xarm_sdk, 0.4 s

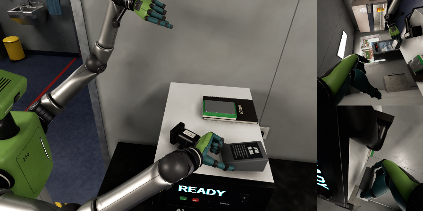R 826 -115 1383, 92 10 -39, -9 99 5, 50, tips 16 2 125, 16 89 127, 6 45 63, -10 42 56, -22 41 51. L 631 229 1666, 90 3 -43, -14 96 -23, 72, tips 15 13 123, 15 -105 124, 6 -43 74, -10 -41 66, -22 -39 60. Camera 652 -641 1961, -5 80 -60, 100 6 0
right.set_servo_cartesian([826.4, -115.5, 1382.6, 172.3, 67.0, 178.0])
right.set_gripper_position(442)
right.move_thumb(16.0, 1.8, 125.3)
right.move_index(15.8, 88.7, 126.6)
right.move_middle(6.4, 44.6, 62.6)
right.move_ring(-10.4, 42.1, 56.0)
right.move_little(-21.6, 40.9, 51.0)
left.set_servo_cartesian([631.2, 229.5, 1666.1, -152.0, 60.6, -146.9])
left.set_gripper_position(637)
left.move_thumb(14.7, 12.5, 122.8)
left.move_index(15.2, -105.3, 123.7)
left.move_middle(6.1, -43.5, 74.0)
left.move_ring(-10.3, -40.6, 65.9)
left.move_little(-21.8, -38.9, 59.6)

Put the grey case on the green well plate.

right.set_servo_cartesian([782.5, -64.1, 1444.5, 172.3, 67.0, 176.5])
right.set_gripper_position(307)
right.move_thumb(16.4, 38.7, 121.7)
right.move_index(17.4, 57.5, 123.8)
right.move_ring(-10.6, 42.4, 55.6)
right.move_little(-21.2, 40.9, 51.0)
left.set_servo_cartesian([630.9, 229.8, 1666.1, -152.0, 60.6, -146.8])
left.set_gripper_position(636)
left.move_thumb(14.8, 12.5, 123.2)
left.move_index(15.1, -105.7, 124.2)
left.move_middle(6.1, -43.5, 74.1)
left.move_little(-21.5, -38.9, 59.7)
